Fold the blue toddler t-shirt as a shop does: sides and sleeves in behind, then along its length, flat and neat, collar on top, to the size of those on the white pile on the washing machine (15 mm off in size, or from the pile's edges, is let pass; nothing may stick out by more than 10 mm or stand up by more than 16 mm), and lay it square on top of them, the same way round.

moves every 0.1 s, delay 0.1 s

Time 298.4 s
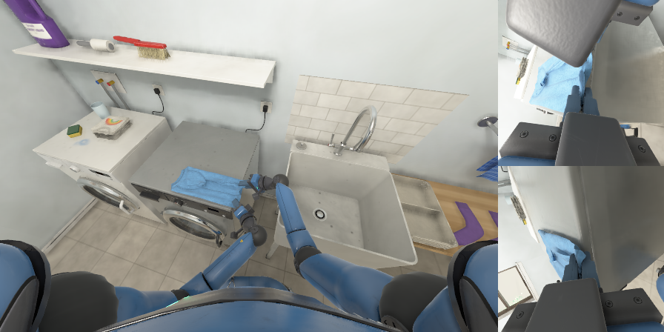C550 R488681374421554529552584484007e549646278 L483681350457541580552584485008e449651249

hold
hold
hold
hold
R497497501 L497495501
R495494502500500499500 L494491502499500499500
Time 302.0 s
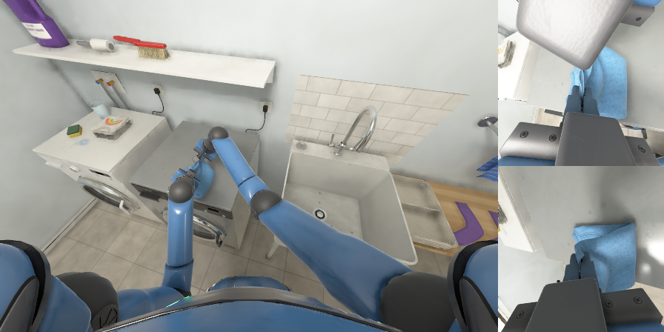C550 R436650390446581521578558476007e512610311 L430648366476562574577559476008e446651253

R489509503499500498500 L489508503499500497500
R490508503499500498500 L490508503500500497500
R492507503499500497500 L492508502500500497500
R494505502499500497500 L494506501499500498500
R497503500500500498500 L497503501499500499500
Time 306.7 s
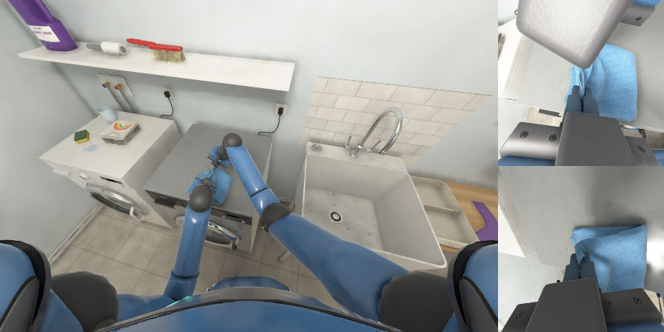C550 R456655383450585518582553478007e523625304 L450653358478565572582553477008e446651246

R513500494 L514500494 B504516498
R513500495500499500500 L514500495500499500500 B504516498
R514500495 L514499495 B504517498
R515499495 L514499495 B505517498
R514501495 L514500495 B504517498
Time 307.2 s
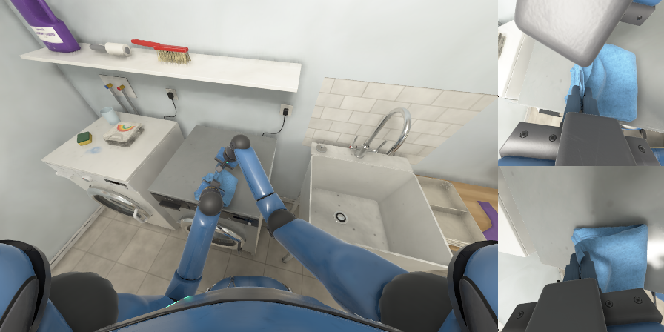C550 R464655380450585518582553478007e527629301 L458653355477565572582553478008e446651246

R514501495 L515500495 B504516498
R514500495500499500500 L515500495 B504517498
R514499495 L515500495500499500500 B505517498
R514499496 L514500495 B504516498
R514500496500500499500 L514500496 B504516498
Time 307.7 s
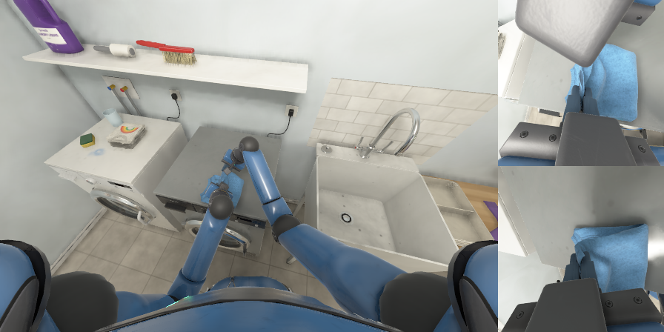C550 R473655377450585518582553479007e533633298 L467653352476565572582553479008e448651247

R514500495 L514500495 B504516498
R514500495500499500500 L514499495 B505516497
R513500495 L514500495 B504516498
R513500496 L514500496500499500500 B504516498
R513500496 L513500496 B504515498
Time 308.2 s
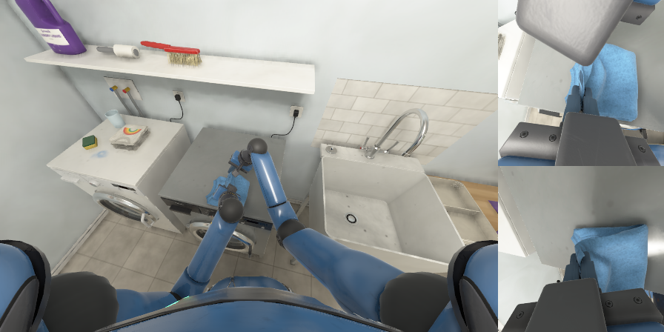C550 R479655375450585517582553480007e536635296 L474653350476565572582553480008e448651249

R513500495 L513499495 B504515498
R513500496 L513500495 B504515498
R512499496500499499500 L513500496 B504514498
R511500496 L512500497 B503513498
R512500496 L512499497 B503513498
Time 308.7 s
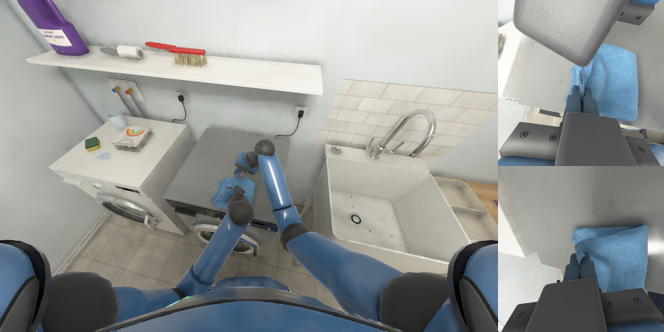C550 R487655372450585517583552480007e540637293 L482653348476565572582553480008e451651251

R512500496 L512499496500499500500 B503513498
R510499496 L511500496 B504513499
R510500497500499500500 L510500496 B503512499
R510500498 L510500497 B503512499
R510500497 L510500497 B503511498
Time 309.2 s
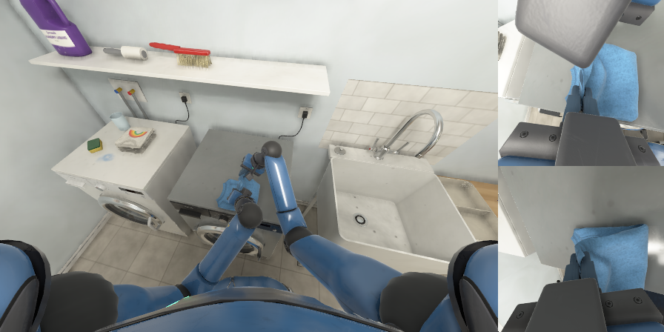C550 R493655371450585517583553481007e542639292 L488653346475565572582553481008e453651252

R509499497 L509499497 B503510498
R508500497 L508499497 B502509499
R508500497 L508500497500499500500 B502509499
R507500497 L508500498 B502509499
R506500498 L507500498 B502508499
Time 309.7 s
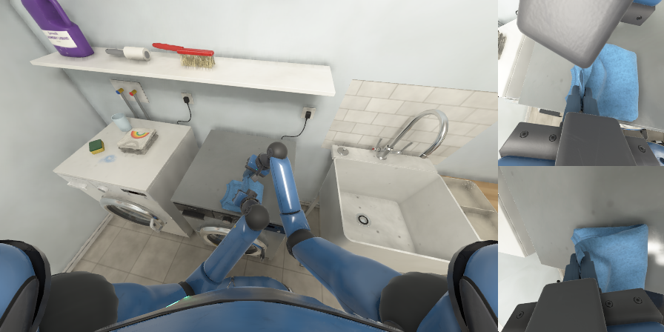C550 R497655369450585517583553481007e544640290 L492653345474565572583553481008e455651254

R506500499 L506500498 B502507499
R506499499 L506500498 B502506499
R505499498 L505499499 B502506499
R504500498500499500500 L504499499 B501505500
R504500499 L503500498 B501504500
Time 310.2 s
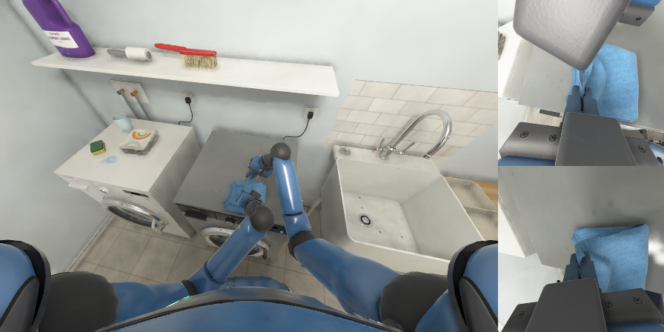C550 R499655369449585516583553482007e545641289 L495653344474565572583553481008e456650255

R503500499 L503500498 B501503500
R502499499 L503499499 B501503499
R502500499
L501500500 B500501500
L501500499
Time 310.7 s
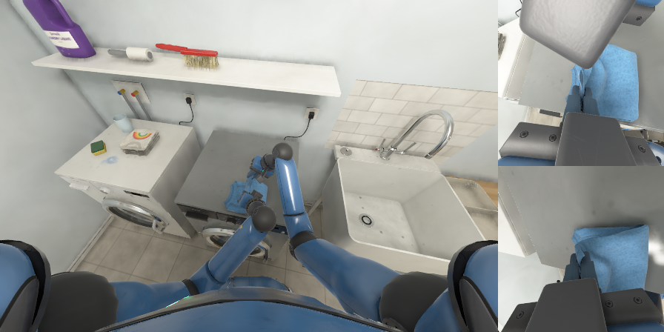C550 R500655368449585516583553482007e545641289 L496653344474565572583553481008e456650255

hold
hold
hold
R498502500500501498500 L497502501500500498500
R496504501499501497500 L494505501499500496500
R494506501499501495500 L493506501499500495500
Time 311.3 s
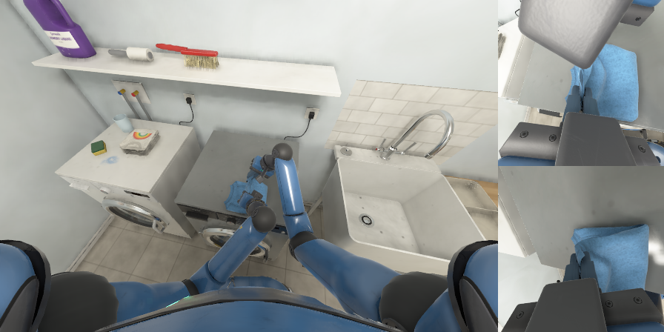C550 R499656369451586516584551481007e544641289 L495654344476566571584551481008e455651254

R493506501499501494500 L493506501499500494500
R493507502498500493500 L493508502498500493500
R493509502498500492500 L492509502498500493500
R492510502498500491500 L492509502498500491500
R492510502498500489500 L491510501498500489500
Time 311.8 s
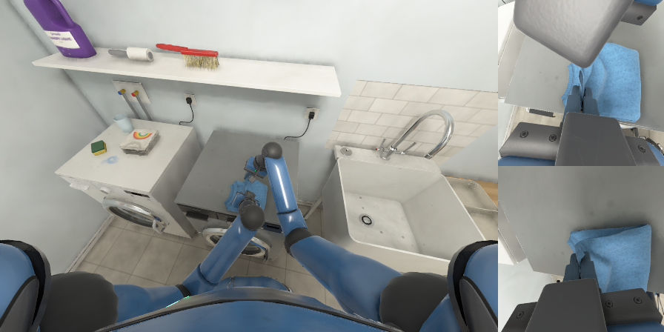C550 R496661370464592513590538479007e540638292 L491659345486571569590538480008e450651251

R492510501497500488500 L491510502497500488500
R492511501497500487500 L491511502497501487500
R492511502497500486500 L491511502497501486500
R492511502497500485500 L491512502497500486500
R492511502496500484500 L491511502496500485500
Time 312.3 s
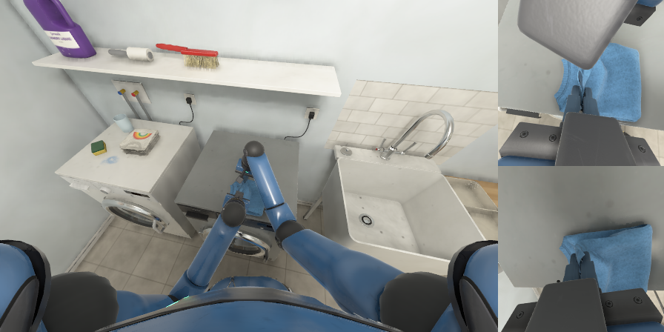C550 R491667371489599508597513478007e531633297 L486665346505576565597513478008e445651245

R492511502496500484500 L491511501496500484500
R493510501497500484500 L492510502497500484500
R493509501497500484500 L492510502496500485500
R493508501497500485500 L493508501496500485500
R494507501497500486500 L493507501497500485500
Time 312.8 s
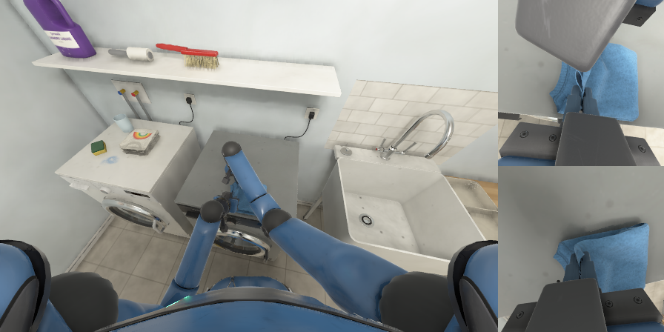C550 R487672371516599502596485478007e519623304 L482670347525576560596485478008e444651239

R495506501497500487500 L494507501497500487500
R496505501497500488500 L495505501497500489500
R498503501498500493500 L497503501499500493500
R500500500 L499501500
hold
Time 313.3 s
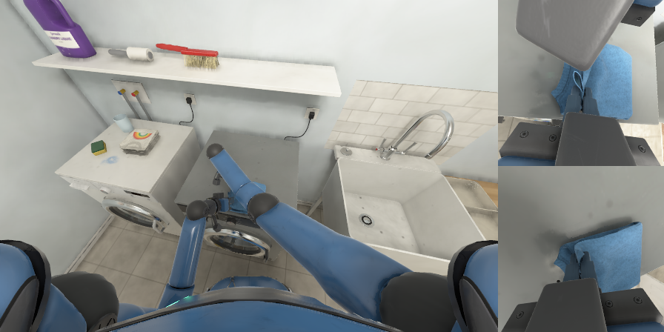C550 R486675372535594497591465479007e511613308 L479673347540572557591466479008e446651237

hold
hold
hold
L500500500
L501500500
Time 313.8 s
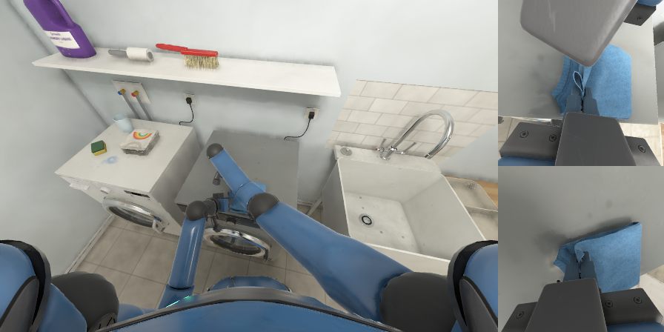C550 R486675372534594497592466479007e511613308 L479673347540572557592466479008e445651237

L501500500
hold
hold
R500499500500500500518 L500499500499500500517
hold
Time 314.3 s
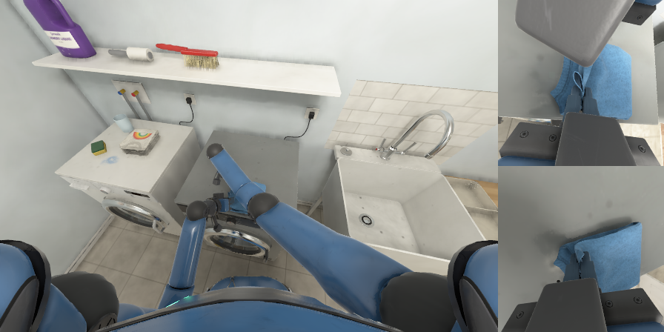C550 R485675372534594497592466479007e511613308 L479673347540572557592466479008e445651238

R500499500501500501500 L499498500500499502500
R499499500501500504500 L498498500501499504500
R496499500502500508500 L496499501502500508500
R493500501503500511500 L494501501503500512500
R490502502503500513500 L491502502503500513500
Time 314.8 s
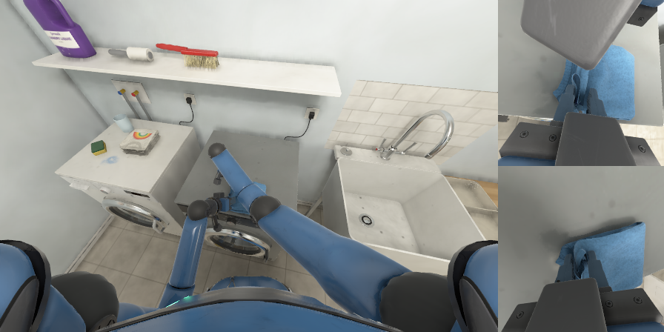C550 R484674372526597500594475478025e515618306 L478673348533574558594475479025e445651238

R487503503503500513500 L488502503503500513500
R486503504503500512500 L487502503503500511500
R485503504502500510500 L485502503502500509500
R484501504502500507500 L485502503502500507500
R485500503501500505500 L485501504501500505500
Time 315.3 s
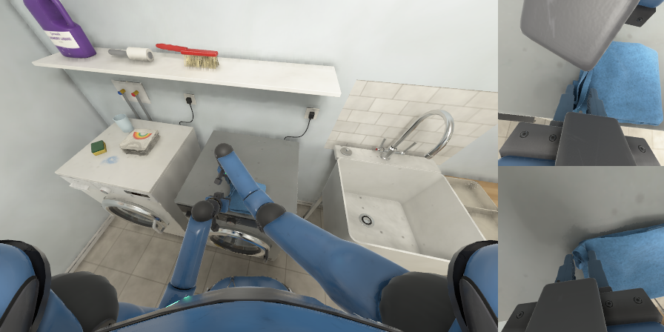C550 R476676374504600505597497478025e517621304 L470674349516577562597497478025e445651238

R486500503 L486500503501500503500
R487498503501500501500 L487498503
R488494502501500502500 L489494503500500502500
R491488502501500504503 L491488502501500504503
R495480501501500506500 L495480501502500506500
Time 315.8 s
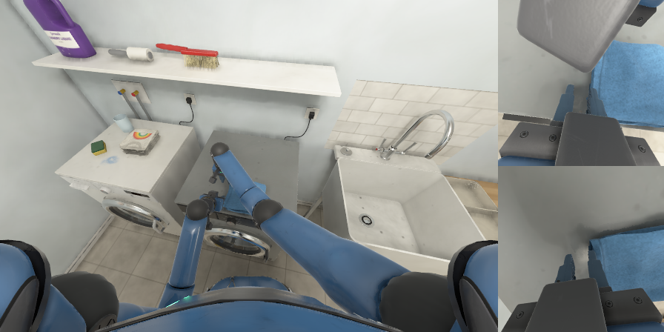C550 R470674375499600506597502478025e515618306 L464673351513577563597502478025e446651239

R500472500502500508508 L500473500502500509508
R505468499503500511500 L506468499502499511500
R509469498503500512500 L509468498503499511500
R506481498501500507500 L506480498502500507500
R502494499500500502500 L502494499
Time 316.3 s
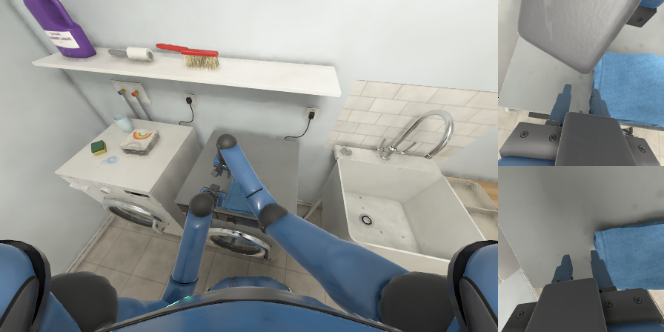C550 R471659375481598510595520478033e521624304 L465657351499575566596520479033e445651244

hold
L499500500500500500500
L500500500
hold
hold
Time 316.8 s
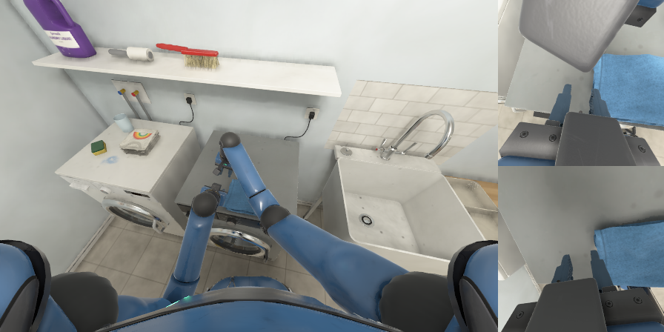C550 R471659375481598510595520478033e521624303 L466657351499575566596521479033e446651244

hold
hold
hold
R501500500 B500501500
R502500500 B500502500
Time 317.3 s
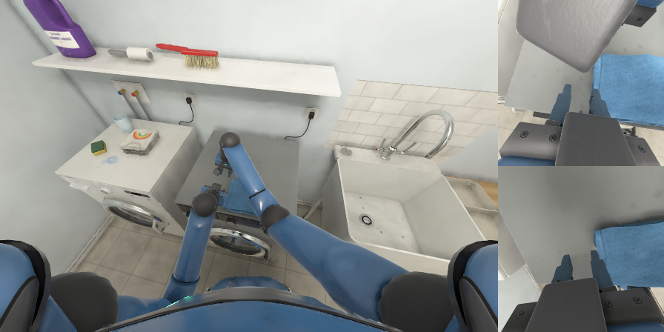C550 R471659375481598510595520478033e521624303 L466657351499575566596521479033e446651244

R503499499 B501503499
R504499498 B501505499
R505500499 B501507499
R506501499 B501508499
R507500498 B501509499
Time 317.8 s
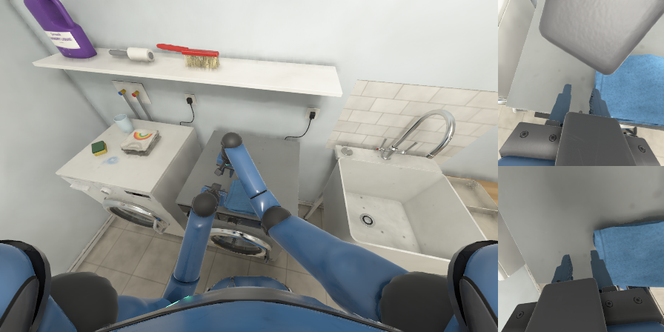C550 R473659375481598510595520478033e522626303 L466657351499575566595521479033e445651244

R508499498500499500500 B502510499
R510500498 B502511498
R510500498 B502511498
R510500498 B502512498
R511499497 B502514498
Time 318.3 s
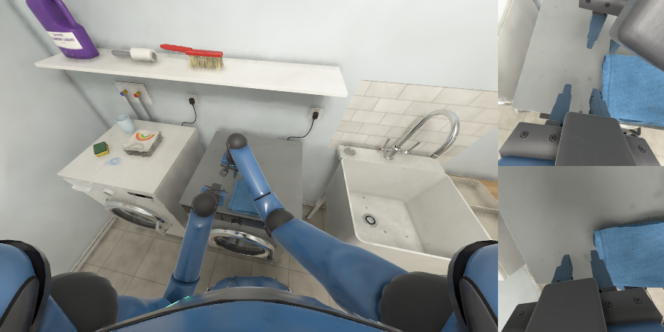C550 R479659374481598510596521479033e525628301 L466657351499575566596521479033e446651244

R512500497500499500500 B502515498
R512500497 B502515498
R513500497 B502515497
R514500497 B503516497
R514500497 B503516497
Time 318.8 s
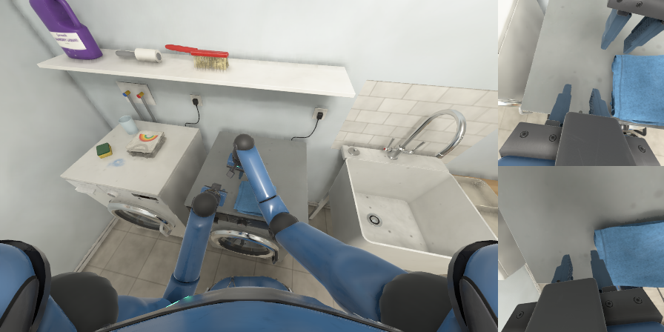C550 R485659372481598510596521480033e529631300 L466657351499575566596520479033e445651245

R514499498500499500500 B503516498
R514500497 B502516498
R513500497 B502516498
R513500497 B502516497
R513499497 B503516497
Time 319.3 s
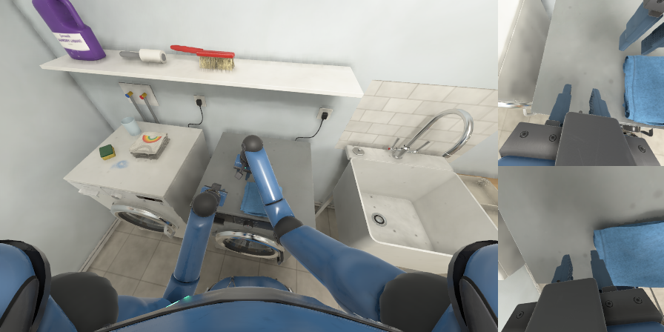C550 R493659371481598510596521481033e533634298 L466657351499575566596520479033e445651245

R513500498500499500500 B503515498
R512500498 B502514498
R511500498 B502513498
R511499498 B502513498
R510500498 B502512498
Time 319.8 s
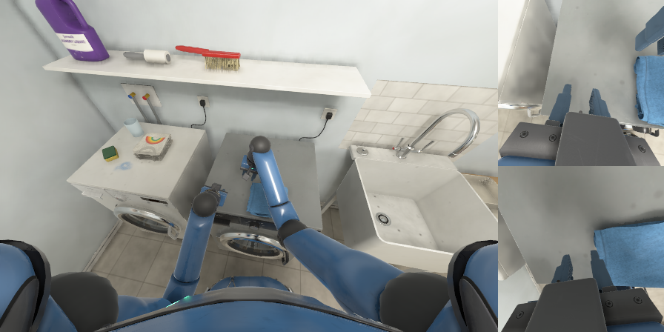C550 R500659370481598510596521481033e537635296 L466657351499575566596521479033e446651244

R509500498 B501511498
R508500498 B501509499
R507500498499499500500 B501508499
R507500499 B501507499
R506499500 B501506499
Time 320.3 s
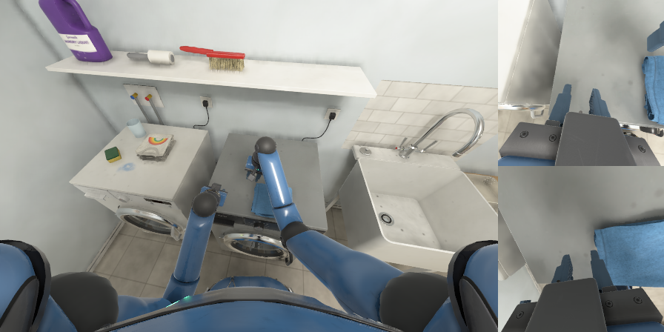C550 R504659369480598509596521482033e538636296 L466657351499575566596520479033e446651244

R504499499 B501505499
R502500499 B501503499
hold
hold
hold
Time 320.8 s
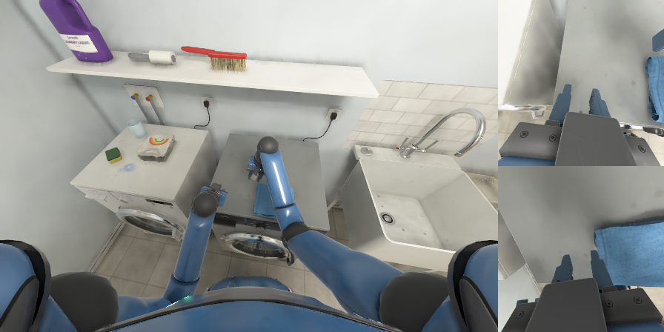C550 R506659369481598509596521482033e539637295 L466657351499575566596520479033e446651244

R500498500 L500498500
R500491500e500492500 L500491500e500492500
R500483500e500483500 L500483500e500483500
R500479500e500479500 L500479499e500479499
R500480499e500480499 L500481499e500480499
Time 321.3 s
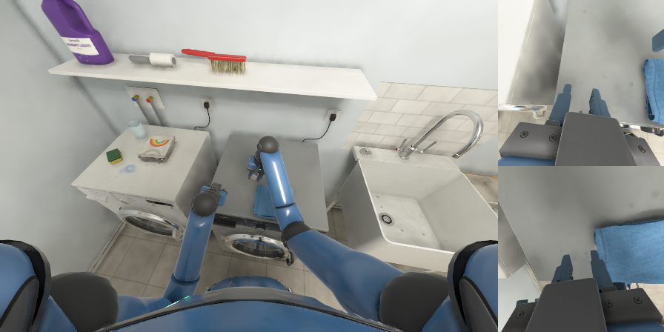C550 R506659369481598509596521482033e539635295 L466657351499575566596520479033e446650245

R500485499e500484499 L500485499e500483499
R500493500 L500493500e500491499
R500499500
hold
hold
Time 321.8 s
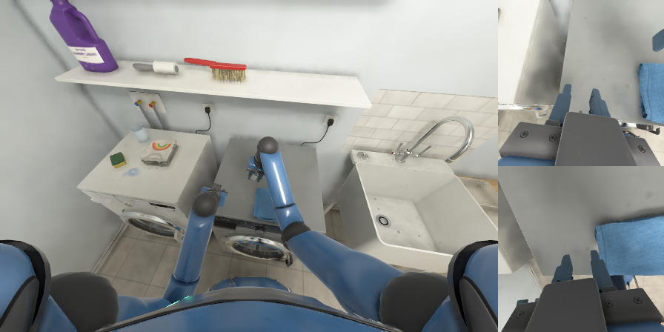C550 R505659369481598509596521482033e539637295 L466658351499575566596521479033e446651244

hold
R505499500501500498500 L504500500499502501503
R510500500503500495504 L507502500498505502504
R514501499503500494500 L509503500497507502500
R516501499503500495508 L511503500497507503508
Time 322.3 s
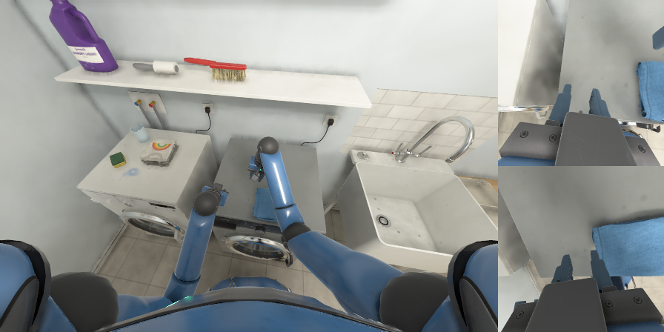C550 R509659369486598512597516483034e539637294 L468658351501577564593522472034e446651246

R519500500503500494500 L513504500497508503500
R522500499503500493504 L513505500496509503503
R525501499504500493500 L514505500495511504500
R527501499505500493504 L516505501495511504505
R529501499505499492500 L517505501495512504500
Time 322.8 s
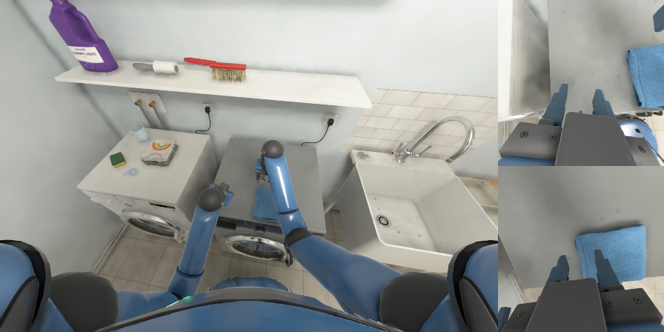C550 R520660368497598518598506484049e542640290 L475661351506581558586525456049e448651251

R530501499505499491505 L518505500495513505505
R532501499505500490500 L519506500494513505500
R533500499505500490506 L519507500494513505504
R534500499505500490500 L519507500494514505500
R535501499506500489505 L520506500494515505506
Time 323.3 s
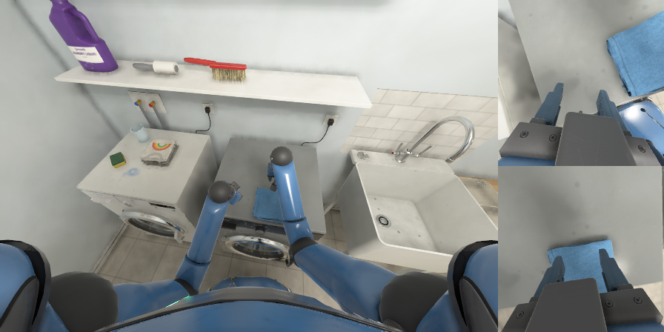C550 R540660368515595528598489484060e546644283 L486665351512588545568526431058e452650260

R535501499506500489500 L521507500494515505500
R535500499506500490505 L521507500493515505505
R534500498504500492500 L520506500493515506500
R532501498503500495505 L520506500494515506505
R531500498502500497500 L520507500494515505500
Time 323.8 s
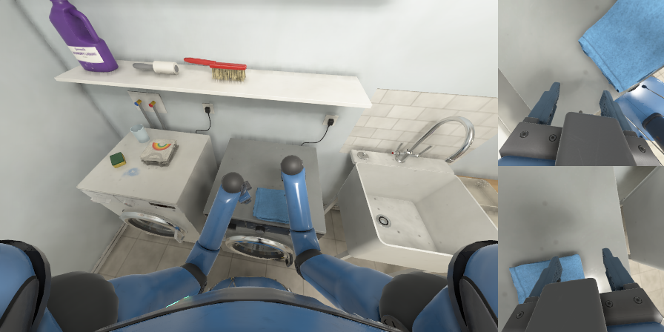C550 R559661367530588537595475483075e551647276 L498669352513594530542522412074e458648269

R529501497500500499504 L519507500494514505504
R527501498 L518506500494514505500
R525501498500500500503 L518506500494514505505
R523501498 L517506500494513505500
R521501498500501500503 L517505500495512505503
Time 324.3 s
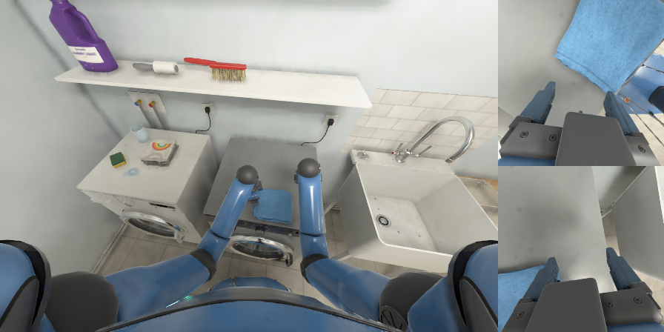C550 R572661366530588537595474483082e555648274 L507672352510598517517515403083e465644278

R518501499 L516504500495512504500
R516500499 L514505500495511504504
R513500499 L513505500495510504500
R510500499 L512503500496510503500
R506500499 L511503500497509503500
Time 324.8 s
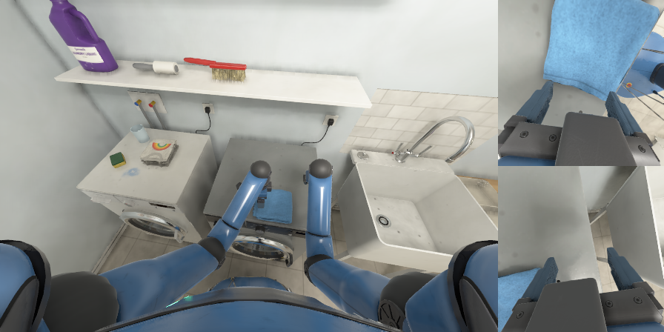C550 R581662366530588537595475482085e557648274 L515675352504600506495506400090e471639285

L510503500497508503504
L509502500497507502500
L506503500498505502500
L503506500499503501500
L501510500
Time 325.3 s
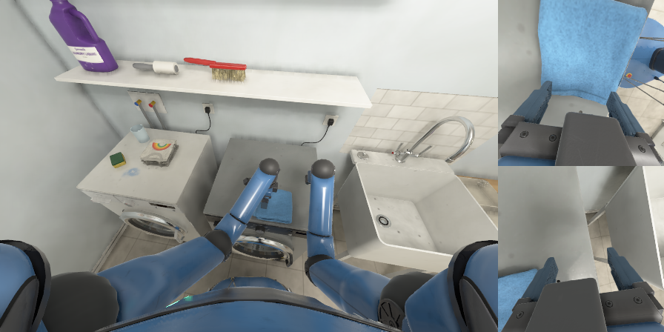C550 R582662366530588537595475482085e557648274 L520678352500600500482500402094e475636288

L500515500
L500517500
L500516499
L500512500
L500506500
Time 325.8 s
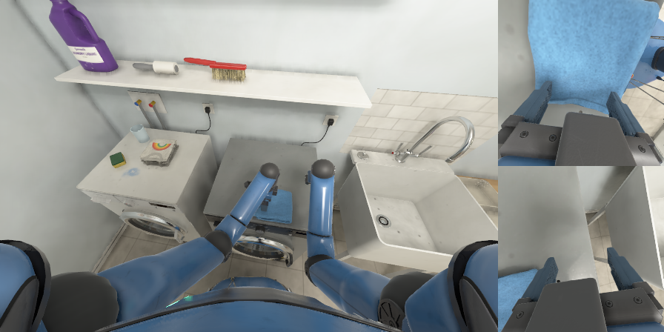C550 R582662366530588537595474482085e557648274 L520685352500600500482500402094e475637287

L500501500
hold
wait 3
L500501500
L500502500
L500502500
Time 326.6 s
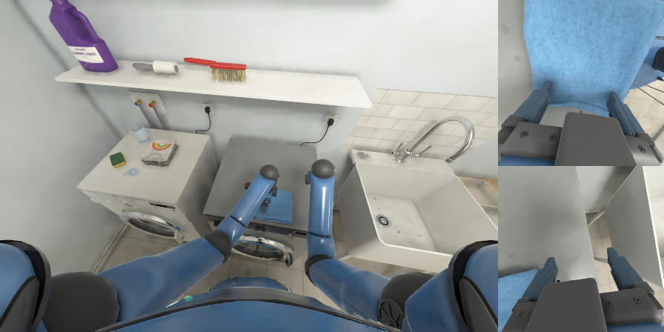C550 R582662366530588537595475482085e557648274 L520687352500600500482500402094e474637287

L500502500
L500502500
L500502499
L500502499
L500502500
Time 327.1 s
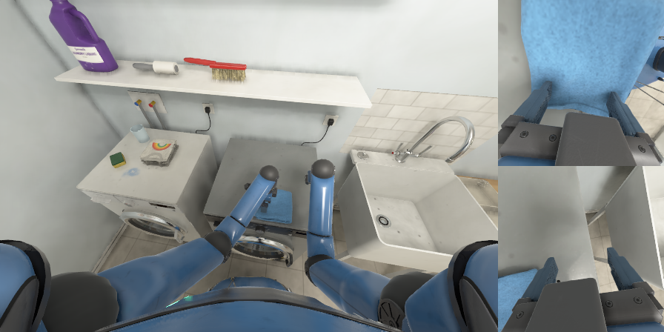C550 R582662366530588537595475482085e557648274 L520688352500600500482500402094e474637287

L500502500
L500502500
L500502500
L500502500
L500502500
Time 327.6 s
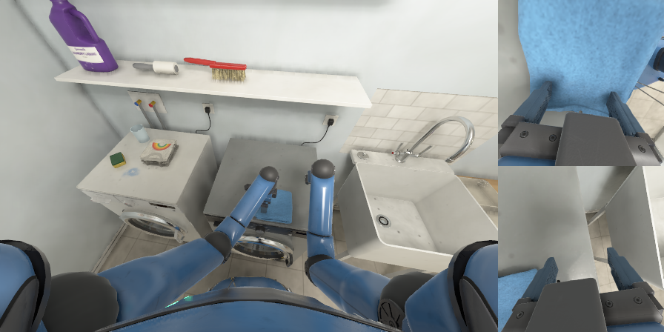C550 R582662366530588537595475482085e557648274 L520689352500600500482500402094e474637287

L500502500
L499502500
L499502500
L500503500
hold
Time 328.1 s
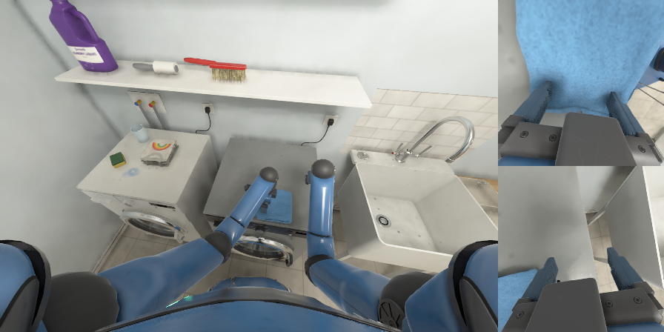C550 R582662366530588537595475482085e557648274 L520690352500600500482500402094e474637287

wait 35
L500502499
hold
L499502500
L497502500
L494502501
L491502501
